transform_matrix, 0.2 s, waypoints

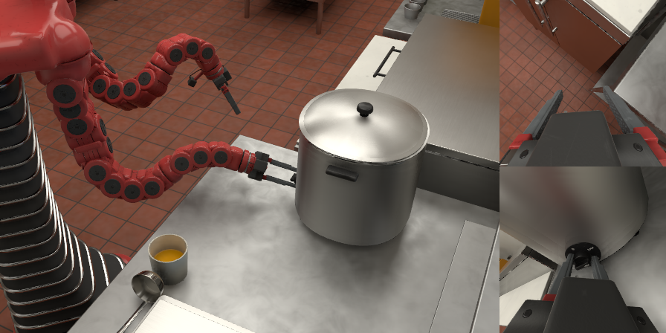R 704 -378 53, 87 -41 -29, -48 -52 -71, 33. L 642 43 62, 41 -10 -90, -2 -99 10, 80. Camera 112 -1667 1227, 26 74 -63, 95 -32 1
right matrix: -0.135 -0.480 0.867 0.704 -0.751 -0.521 -0.406 -0.378 0.647 -0.706 -0.290 0.053; gripper: 0.033
left matrix: 0.910 -0.021 0.414 0.642 0.023 -0.995 -0.102 0.043 0.414 0.102 -0.905 0.062; gripper: 0.080

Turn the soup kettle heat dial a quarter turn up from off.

right matrix: -0.145 -0.482 0.864 0.704 -0.754 -0.512 -0.411 -0.382 0.641 -0.711 -0.289 0.054; gripper: 0.000
left matrix: 0.911 -0.021 0.413 0.642 0.023 -0.995 -0.101 0.042 0.413 0.101 -0.905 0.062
